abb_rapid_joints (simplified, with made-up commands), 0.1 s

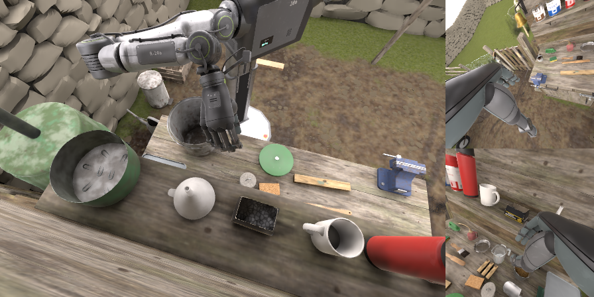R joints 28 98 135 69 -79 93, 529 -443 583, 35 22 -91, 81 -55 19, 36, tips 18 28 148, 25 82 149, 5 82 149, -15 84 145, -33 86 130. L joints 20 145 113 134 -55 23, 449 406 741, 0 0 -100, -100 0 0, 114, tips 18 13 147, 25 -124 148, 5 -124 149, -15 -125 145, -33 -123 122. Torso joints 927. Camera 738 -604 1109, -35 19 -92, 48 87 -1
T_ROB_R: MoveAbsJ [28.5,98.3,134.9,69.3,-79.0,93.5], v10, fine, tool0;
T_ROB_R: g_MoveTo 36.1;
T_ROB_R: Set_thumb [18.2,28.3,147.6];
T_ROB_R: Set_index [25.0,82.2,149.2];
T_ROB_R: Set_middle [5.0,82.2,149.1];
T_ROB_R: Set_ring [-15.0,83.6,144.7];
T_ROB_R: Set_little [-33.1,85.5,129.9];
T_ROB_L: MoveAbsJ [20.3,144.7,112.9,134.3,-55.4,23.0], v10, fine, tool0;
T_ROB_L: g_MoveTo 114.2;
T_ROB_L: Set_thumb [17.9,12.6,147.0];
T_ROB_L: Set_index [25.1,-124.1,148.4];
T_ROB_L: Set_middle [4.8,-124.5,149.1];
T_ROB_L: Set_ring [-14.9,-125.3,144.6];
T_ROB_L: Set_little [-33.4,-123.0,122.4];
Set_torso [927.3];

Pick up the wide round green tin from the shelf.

T_ROB_R: MoveAbsJ [26.8,109.3,133.4,73.1,-79.9,98.6], v500, fine, tool0;
T_ROB_R: Set_thumb [18.3,28.3,147.6];
T_ROB_R: Set_index [25.0,82.3,149.2];
T_ROB_R: Set_middle [4.9,81.5,149.1];
T_ROB_R: Set_ring [-15.0,83.5,144.8];
T_ROB_R: Set_little [-33.0,85.4,129.9];
T_ROB_L: MoveAbsJ [20.3,144.7,112.9,134.2,-55.4,23.0], v10, fine, tool0;
